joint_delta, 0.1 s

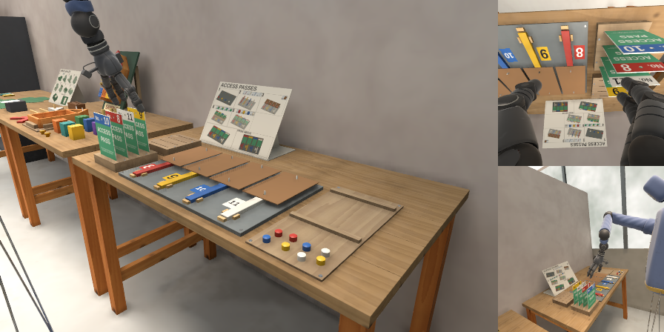R joints 112 12 -110 132 -73 -15 119, 592 46 246, 39 4 -92, 1 100 4, 141, tips 0 -83 177, 15 81 178, -15 81 178. Torso joints 789. Base. Camera 112 -1089 444, 63 70 -35, 74 -67 -1

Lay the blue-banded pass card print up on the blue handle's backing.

R500435515490490512557501t500501500i500500500m500500500 B500500500
